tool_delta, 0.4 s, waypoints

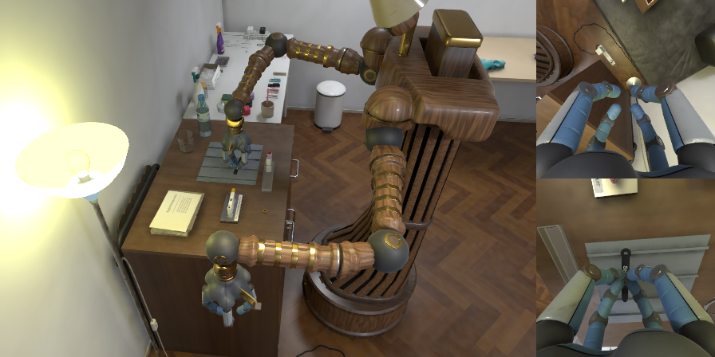R -137 1145 1379, 0 100 0, -57 0 82, 10, tips 0 -15 177, 16 1 176, 2 14 176, -15 -3 177. L -108 1044 602, 0 100 0, 3 0 -100, 33, tips 0 26 179, 26 0 179, 0 -26 178, -27 0 179. Base. Camera 2062, 0 67 74, 100 0 0

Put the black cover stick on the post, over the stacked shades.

R538453457501499497490t500502499i497499498m498496498r504502498 L500500500500500500501t500500500i500500500m500500500r500500500 B500500500
